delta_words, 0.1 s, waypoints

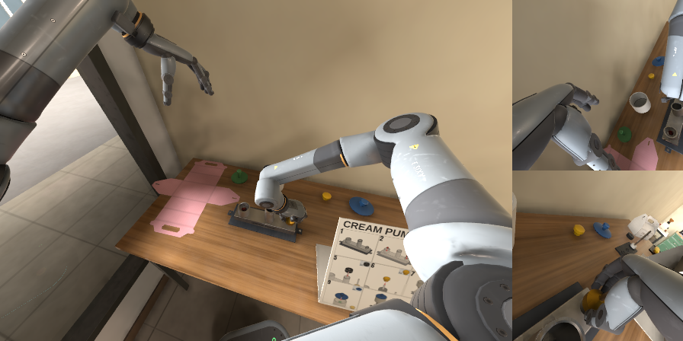R 136 602 362, 0 100 2, 99 0 13, 31, tips 16 22 123, 26 70 124, 6 71 124, -14 42 56. L -180 167 474, 1 100 0, -75 1 -67, 96, tips 17 13 122, 29 -106 123, 6 -107 125, -18 -107 121. Base. Camera 1501, 0 69 73, 100 0 0

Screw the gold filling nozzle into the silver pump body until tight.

R right 1 down 2 near 1 tipnear 1 cw 25 close 14t503522494i499489497m500488496r500500501 L right 1 tipaway 0 B500500499
